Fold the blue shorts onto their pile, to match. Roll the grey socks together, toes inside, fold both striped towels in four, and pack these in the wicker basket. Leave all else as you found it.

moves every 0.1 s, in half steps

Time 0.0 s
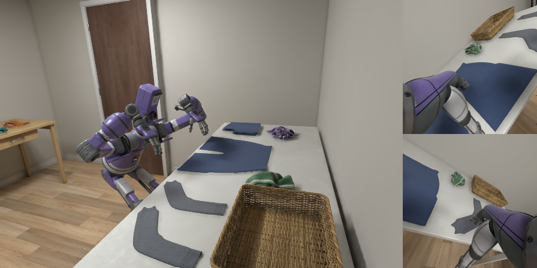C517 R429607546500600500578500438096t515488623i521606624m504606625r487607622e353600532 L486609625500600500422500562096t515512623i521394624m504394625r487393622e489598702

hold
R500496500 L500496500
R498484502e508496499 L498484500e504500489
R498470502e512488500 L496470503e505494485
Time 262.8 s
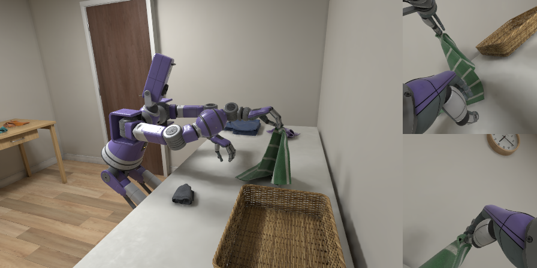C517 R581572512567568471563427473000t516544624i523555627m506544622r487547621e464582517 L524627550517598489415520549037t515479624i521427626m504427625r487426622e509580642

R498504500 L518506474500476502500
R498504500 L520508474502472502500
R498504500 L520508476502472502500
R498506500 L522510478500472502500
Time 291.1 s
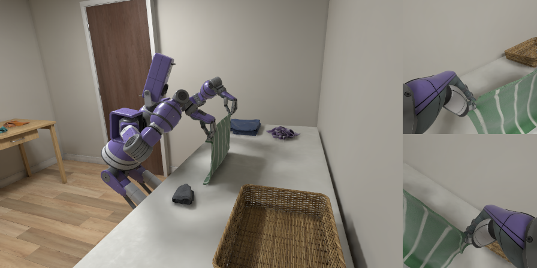C517 R505584524511599507595492471000t516544624i523555627m506544622r487547621e429583488 L540579620496596473409508541000t517458623i522445627m503451623r487452622e490570703

R545518482500500502500 L548518483502500502500
R545522482500500502500 L546522484502500502500
R544524484500500502500 L544524486502500502500
R542526484500500502500 L540526487
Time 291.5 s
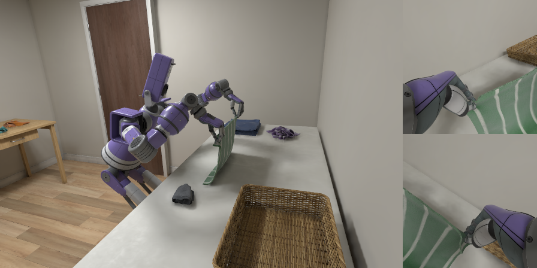C517 R514589520509599508596494471000t516544624i523555627m506544622r487547621e433585490 L549584616495596474409506541000t517458623i521445627m502452623r487452622e494572697

R540528485500500502500 L540528487500500502500
R540532483500500502500 L538530487500500502500
R540534485500500502500 L538534487502500502500
R536536485500500502500 L534534488502500502500
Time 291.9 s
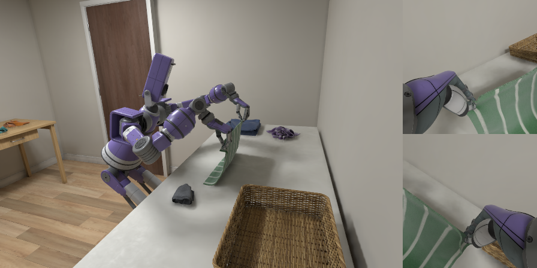C517 R522595517507599509596496471000t516544624i523555627m506544622r487547621e436587492 L557590613493596475409504542000t517458623i521445627m502451624r487452622e498574692

R534536486500500502500 L532534488
R534538486 L532538488e508506486
R532538488 L531538490
R530540488 L529538491500500500500
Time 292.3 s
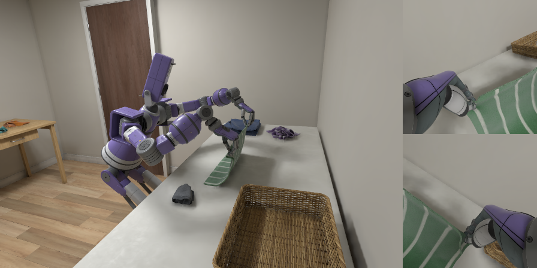C517 R528602515506599510596497472000t516544624i523555627m506544622r487547621e439590494 L564598611492596475409503542000t517458623i521445627m502451624r487452622e500575688

R528542487 L527540491
R525540489 L525538491
R521534492e505508503 L519534494
R515526493 L513526496
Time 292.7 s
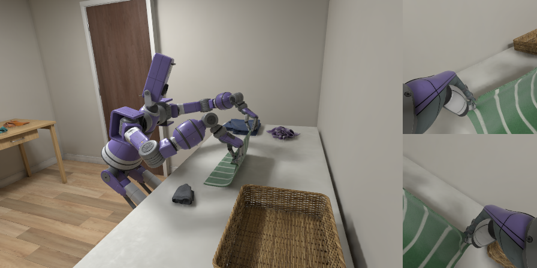C517 R534610513506599509596497472000t516544624i523555627m506544622r487547621e441593496 L569605609492596475409503542000t517458623i521445627m502451624r487452622e502579685

R509518494 L510518498
hold
R502504498
L500500500
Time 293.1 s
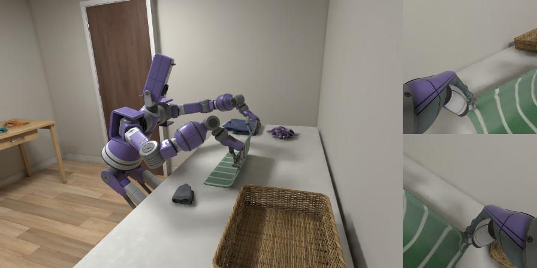C517 R535613513506599509596497472000t516544624i523555627m506544622r487547621e441593496 L570608609492596475409503542000t517458623i521445627m502451624r487452622e502580685

hold
hold
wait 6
R490502502 L491502504500500498500
R481508506498500498500 L479506508499498494500
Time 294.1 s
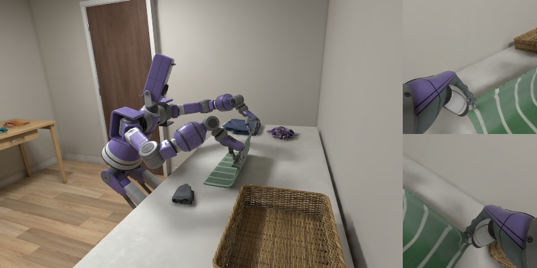C517 R534613513506599509596496471000t516544624i523555627m506544622r487547621e440594496 L569608609493596475409504542000t517458623i521445627m502451624r487452622e502580685

R472514511497502494500 L466512514499498492500
R466516514497502492500 L458518518498498490500
R460520513497502492500 L457522518498496488500
R460522513495502493500 L454524516498496488500
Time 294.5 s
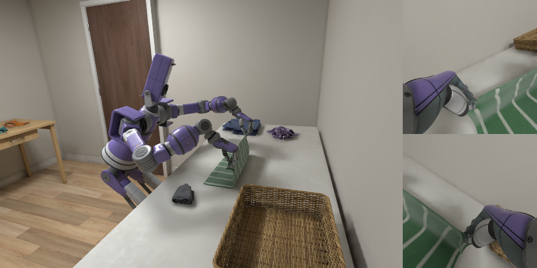C517 R527617515512599506595490470000t516544624i523555627m506544622r487547621e433597493 L561612612501596473409512539000t517457623i521445627m502451624r487452622e497582694

R462524515495502495500 L454526516498496488500e467502545
R464524515495502497500 L456528516500496488500
R464526515495502497500 L458530518502496489500
R466526514495502495500 L460530515502498489500
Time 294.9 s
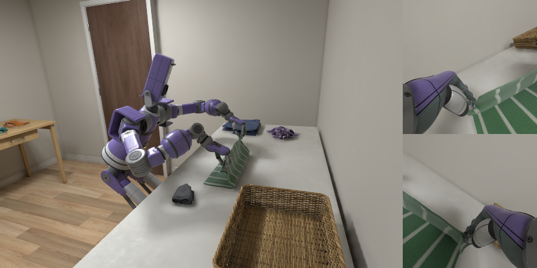C517 R520622518515599502594486469000t516544624i523555627m506544622r487547621e426600490 L553617615510596473409520537000t517457623i521445627m502451624r487452622e490583703

R466528514497502494500 L462534515502498487500
R466530512497502496500e466506492 L462538515502496487500
R468530512495502497500e470504493 L464538515502496489500
R470530512495504497500 L466538512503496491500
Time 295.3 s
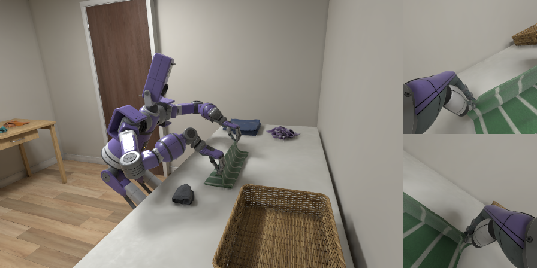C517 R513628521519598499593482468000t516544624i523555627m506544622r487547621e420602489 L545625618519595475410527535000t517457623i521445627m502451624r487452622e485585708

R472532511 L470542512503498491500
R475530509498504498500 L474540511503498491500
R477528508 L475538511503498491500
R479526508498502498500 L479536510503498491500
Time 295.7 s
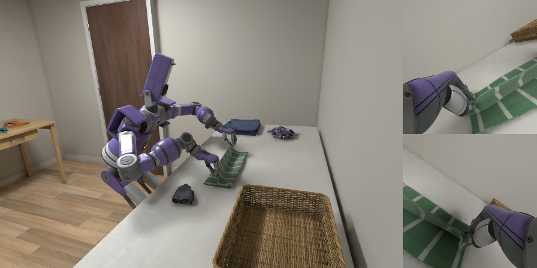C517 R508634523520598497592480466000t516544624i523555627m506544622r487547621e416604488 L540633620525594476412532534000t517457623i521445627m502451624r487452622e481588711

R485520505 L485528507
R491514504 L491520504501498496500
R496506501500502500500 L496510503
R500502500
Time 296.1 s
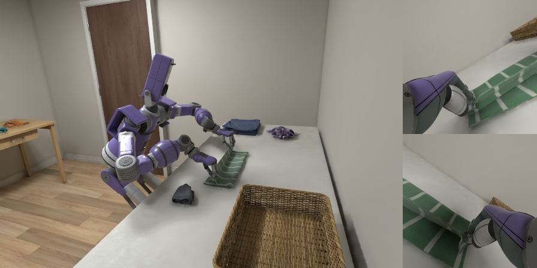C517 R506636524521598496591479465000t516544624i523555627m506544622r487547621e414606488 L538636621528593477412534534000t517457623i521445627m502451624r487452622e480590712

hold
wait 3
R500502500 L502502500
R498504500500500502500 L504506499501500496500
R496508503499500504500 L506512499501500494500
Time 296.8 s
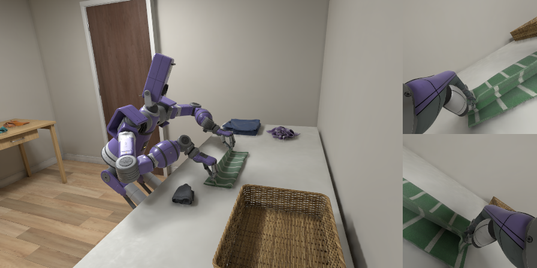C517 R506637524520598496592480465000t516544624i523555627m506544622r487547621e414606488 L539637620529593477413535534000t517457623i521445627m502451624r487452622e480590711

R494512503499500506500 L506516499501498492500
R492514503499500506500 L504518499500498490500m503509495
R492514501499500506500 L500518498502500487500
R492514501499500506500 L500516500500500490500
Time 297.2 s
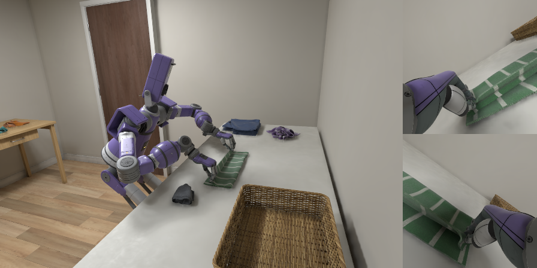C517 R504639525516599495592483466000t516544624i523555627m506544622r487547621e414607489 L539640620536591478415541534000t518457623i522445627m506450625r487452622e480592711

R494512501499500506500 L500512500499500492500
R496510501 L500510500
R498506500 L500508500501500496500
R498504500500500502500
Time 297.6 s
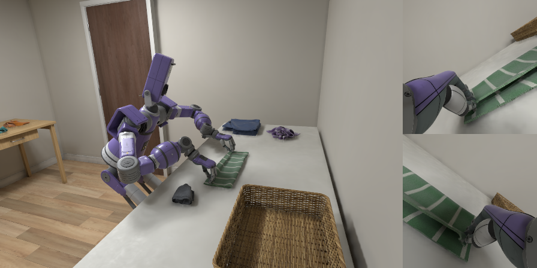C517 R503641525514599495593486466000t516544624i523555627m506544622r487547621e415607489 L540642620539589477417545533000t519457623i522445627m507450625r487452622e480594710

hold
hold
hold
L498502502
R498502500 L494502503
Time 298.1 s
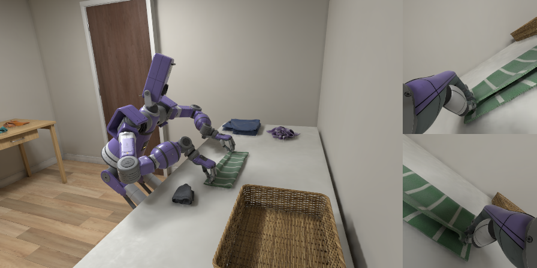C517 R503642525513599495593486466000t516544624i523555627m506544622r487547621e415607489 L539642620540589478417545534000t519457623i522445627m507450625r487452622e480594711

R494502501500500498500 L491502506
R492502501 L487502506
R492500501497500496500 L487500506
R494500501 L487500506
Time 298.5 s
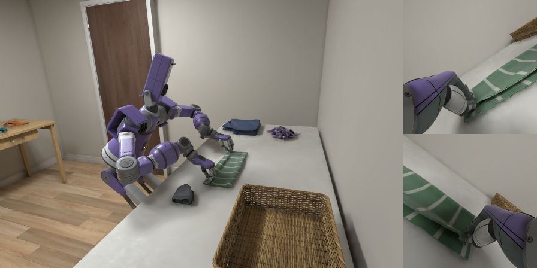C517 R502642525515599494593484466000t516544624i523555627m506544622r487547621e413607489 L537642621540589478417545533000t519457623i522445627m507450625r487452622e479594712

R494502501500500498500 L489502506
R496502501500500498500 L489502504
R496502501 L492502503
L494500503
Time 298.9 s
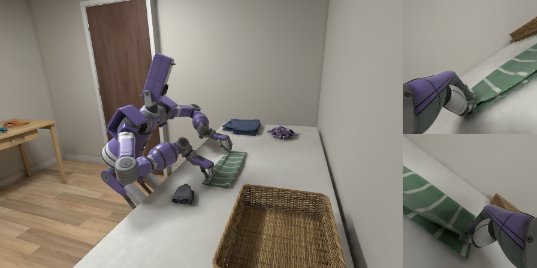C517 R501642526516599494592483466000t516544624i523555627m506544622r487547621e412608489 L535642622540589478417545533000t519457623i522445627m507450625r487452622e478593713

R498500500
hold
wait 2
R496500501500500498500t504533481i496473487m499496497r500502501 L496502503t501469483i497525488m498508495r500499500
R492500501t502513493i497489495m499506501r500509501 L492502503500498502500t499487493i498509495m498498498r500492500
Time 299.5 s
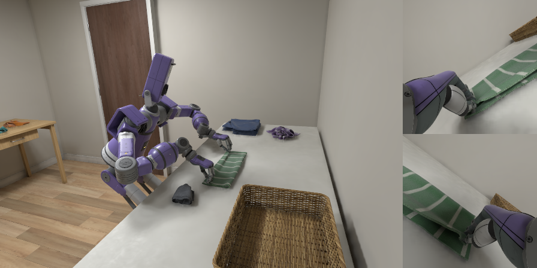C517 R501642526517598494592482466000t516544624i523555627m506544622r487547621e412608489 L534642622540589478417545533000t519457623i522444627m506450624r487452622e477593713

R490500502t500488500i498508499m498519503r499521502 L492500503501498504500t497510500i499491499m498487500r499482500
R490500502500500498500t500481501i499514499m499522503r499520500 L492498503t497518502i499488499m499487501r500480500
R491500504t500477501i499516498r500514500 L492498503502500502500t497522502i499488498m499482501
R491498504t500485501i499509497m499516502r501506499 L491500504503502504500i499490498m499485501
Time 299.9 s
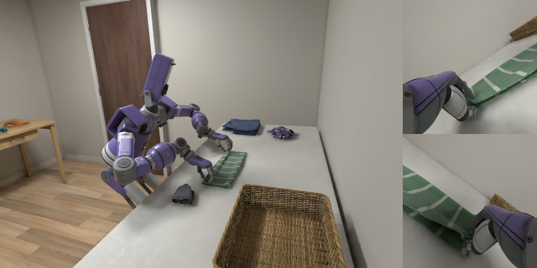C517 R499642526518598494592481466022t515529624i522570626m505562624r486568622e410608488 L533642623538590479416544533021t516471624i521433626m504437625r487433622e477593713

R492498503498500498500t500495500i499503497m499512501 L492500503t499505500m500488500
R492498503t500501500i500499499m499506501 L492498503500500502500m500493500
R491500504500500498500i500497501m500499500 L492498501500500502500t500498500i500501500m500501500
R491500504t500509498i500500501r500499500 L492500501501500504500i500503501m500505500
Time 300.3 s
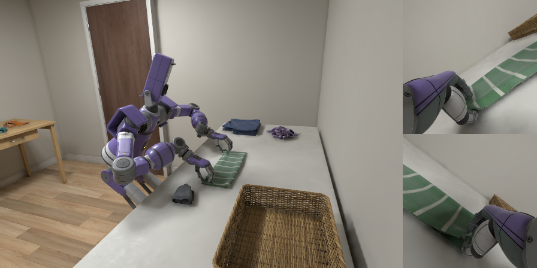C517 R497641527519598493592480466033t515524624i521572624m504572626r487570622e409607488 L531642623536591479416542534035t515476624i520428624m504425625r487431622e476592714

Rt501519495i500495499m500494498 L494500501
Rt500499501i500498501m500499500r500500499 Lm500504500
Rt500501500i500497500m500498500r500497500 Li501501500
Rt499489503i500500501m500501501r500501500
